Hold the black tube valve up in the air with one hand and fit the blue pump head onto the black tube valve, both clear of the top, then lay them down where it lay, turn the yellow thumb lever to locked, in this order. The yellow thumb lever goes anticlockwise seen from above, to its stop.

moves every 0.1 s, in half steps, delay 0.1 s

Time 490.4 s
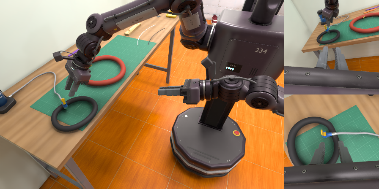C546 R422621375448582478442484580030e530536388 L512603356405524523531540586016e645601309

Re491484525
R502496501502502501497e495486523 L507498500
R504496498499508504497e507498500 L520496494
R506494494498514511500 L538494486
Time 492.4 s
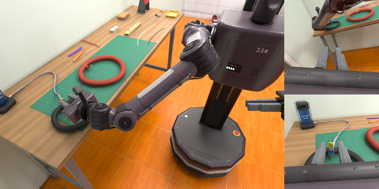C546 R422618363424522561562496579027e541573361 L573596332405523522530540586016e712594332

R492512505498524518500
R487516513498516511500
R483512522
R482510524501502503500
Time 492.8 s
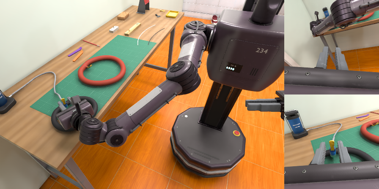C546 R420622364433514573574505567027e532591361 L573595332405523523531540586016e712594332

R487504520
R492502512500498500473
hold
R501498503
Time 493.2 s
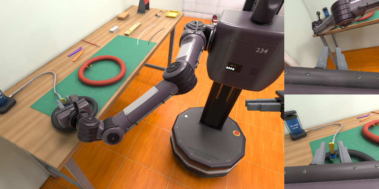C546 R417623367433514573574505567027e529592362 L573595332405523523531540586016e712594332

hold
hold
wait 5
R499498504
hold
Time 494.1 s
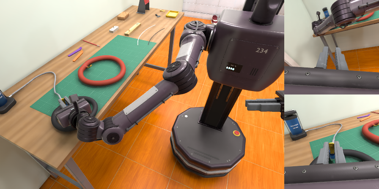C546 R417623367433514573574505567011e529592362 L573595332405523523531540586016e712594332

R499500504
hold
hold
R501498503
Re508508498
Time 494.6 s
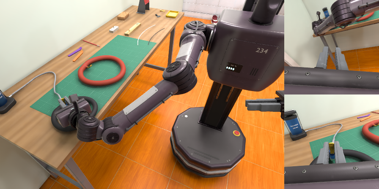C546 R417623367433514573574505567011e529592362 L573595332405523523531540586016e712594332

Re517508497
Re517508492
Re515508495
Re512510496
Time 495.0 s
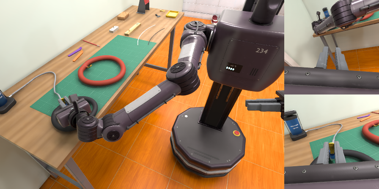C546 R417623367433514573574505567011e532592361 L573595332405523523531540586016e712594332

Re510512499
Re511516498
hold
Re501512503
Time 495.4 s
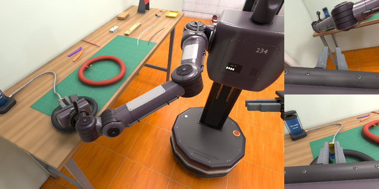C546 R417623367433514573574505567011e536594360 L573596332405523523531540586016e712594332

Le498496496
R501500503491500492500
R499500504480500482500
R498504506475498476500e489448502 L499500504
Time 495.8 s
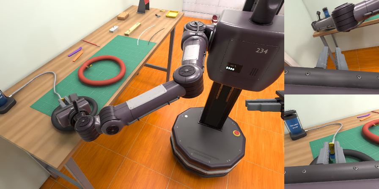C546 R417623368433517573574505567011e536593360 L573595332405523523531540586016e712594332

R499506504471498474500
R499508504471498474500
R497508505471498474500
R498508506471498474500
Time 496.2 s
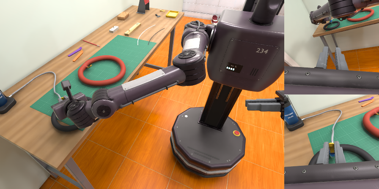C546 R417623368437542566574505567011e535580361 L573595332405523523531540586016e712594332

R498508506471498474500
R498510506471498474500
R497510508473498473500
R497510508474498474500
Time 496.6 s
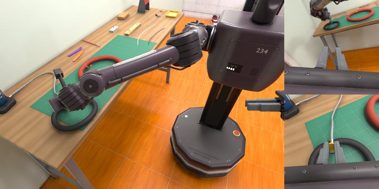C546 R417624368446566553574506567011e529566367 L573595332405523523531540586016e712594332

R497510505474500474500
R497510505474500474500
R496510509473498475500
R496510509473498475500
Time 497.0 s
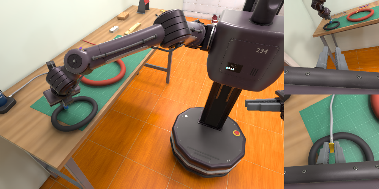C546 R416626368461584537574505567011e519556376 L573596332405523523531540586016e712594332

R497510508473498475500
R496512507473500475500
R497512508473500475500
R497512508475498476500
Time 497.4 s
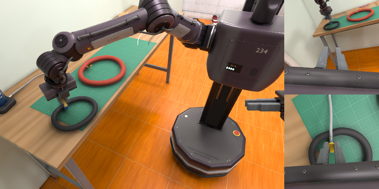C546 R416627369477596517574505567011e509551390 L573595332405523523531540586016e712594332

R497510508475498476500
R497510508475500476500
R498510503475500479500e440554559
R501512506482500484500e447566542
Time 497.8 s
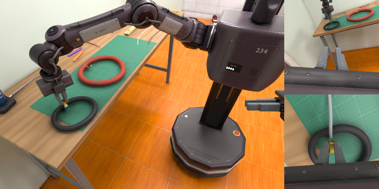C546 R416629369495600497574505567011e497553404 L572595332405523523531540586016e712594332

R501512510491500492500e470542524
hold
hold
R501512506
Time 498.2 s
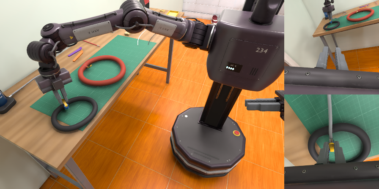C546 R416629369502599488574507567011e491560410 L573596332405523523531540586016e712594332

R501512506501500498517
hold
hold
hold
hold
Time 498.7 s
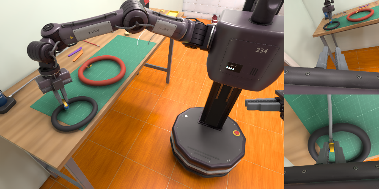C546 R416629370502599488574507567018e491561410 L572595332405523523531540586016e712594332

hold
R503492502503500502500
R503486499507502504500
R503480495512502510500 L503500499
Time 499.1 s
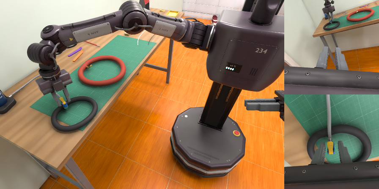C546 R416630370502599489574506567028e491561410 L572595332405524523531540586016e712594332

R508470495518500516500
R512464496521496523500
R517464499519488526500
R521470504515478529500
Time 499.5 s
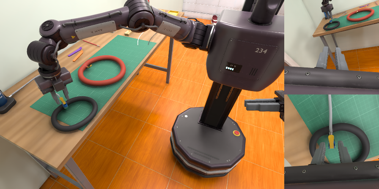C546 R416625369490600501573506568028e498554400 L572596332405524523531540586016e712594332

R521476511511468531500
R523478513508462532500
R525478514508458532500
R525478514507458533500
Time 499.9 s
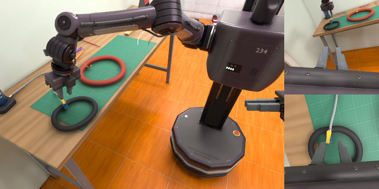C546 R421620370467594504553515583028e520550381 L572596332405523523531540586016e712594332

R526478512505458532500
R526478512506458530500
R526480512508458532500
R522484510506462530500
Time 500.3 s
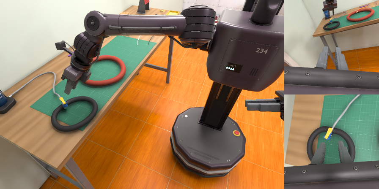C546 R426614373445583494519519596028e539553369 L572596332405523523531540586016e712594332

R512492508504476519500
R504498505
R501500503500498500500
hold
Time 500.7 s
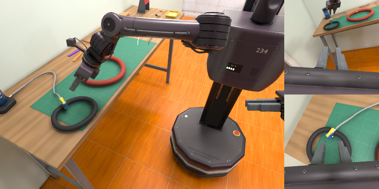C546 R429612374435574485497517598028e547556366 L573596332405523523531540586016e712594332

hold
hold
hold
hold
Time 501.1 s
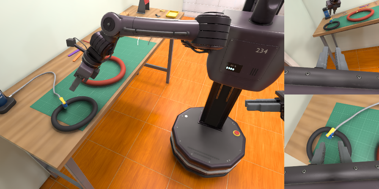C546 R429612374435574485497517598028e546555366 L572596332405523523531540586016e712594332

hold
hold
hold
hold
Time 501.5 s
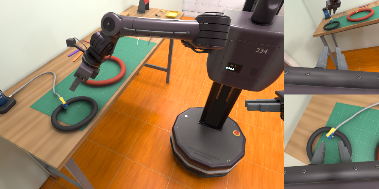C546 R429612374435574485497517598028e546555366 L572596332405523523531540586016e712594332

done
